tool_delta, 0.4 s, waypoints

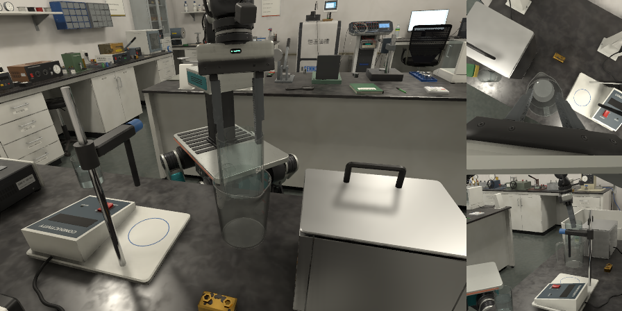R 3 200 464, 2 98 -21, -100 0 -8, 58. Camera 433, -2 45 89, 100 5 0

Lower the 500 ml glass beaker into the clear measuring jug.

R480500592500500500506
